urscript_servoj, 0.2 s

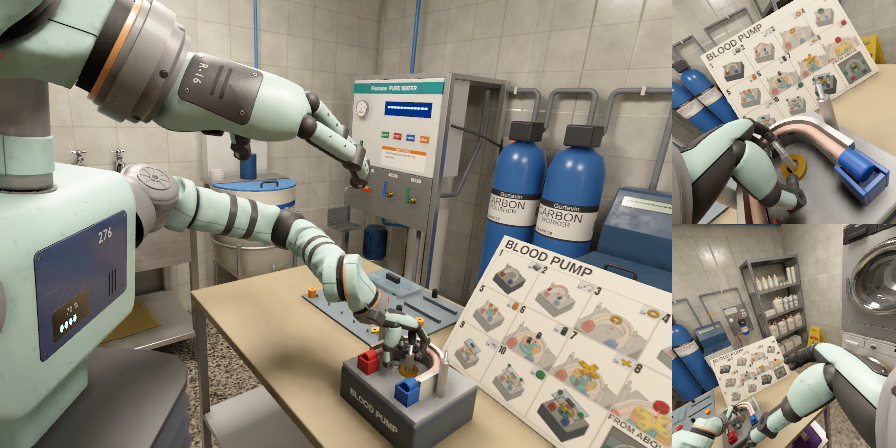R joints 75 91 -12 133 -108 83 -91, 373 -157 476, 22 80 -56, 96 -29 -4, 81, tips 13 -10 103, 18 89 104, 3 90 105. L joints 64 47 -61 108 62 -104 141, 550 131 88, 20 -23 -95, -85 -53 -5, 20, tips 13 -15 91, 15 -58 91, 5 -37 54. Torso joints 265. Base. Camera 402 -474 516, 1 96 -28, 100 0 5
servoj([1.3011, 1.5879, -0.2128, 2.3162, -1.8808, 1.4466, -1.5918]) # right
rq_move(0) # right
set_thumb([0.013, -0.010, 0.103]) # right
set_index([0.018, 0.089, 0.104]) # right
set_middle([0.003, 0.090, 0.105]) # right
servoj([1.1085, 0.8188, -1.0707, 1.8879, 1.0832, -1.8093, 2.4639]) # left
rq_move(192) # left
set_thumb([0.013, -0.015, 0.091]) # left
set_index([0.015, -0.058, 0.091]) # left
set_middle([0.005, -0.037, 0.054]) # left
set_torso([0.265])
set_base([0.000, 0.000, 0.0000])

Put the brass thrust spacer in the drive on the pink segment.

servoj([1.3039, 1.5858, -0.2163, 2.3153, -1.8830, 1.4476, -1.5919]) # right
servoj([1.1116, 0.8212, -1.0671, 1.8880, 1.0915, -1.8109, 2.4610]) # left
rq_move(188) # left
set_thumb([0.013, -0.016, 0.091]) # left
set_index([0.014, -0.062, 0.092]) # left
set_base([0.000, 0.000, 0.0002])
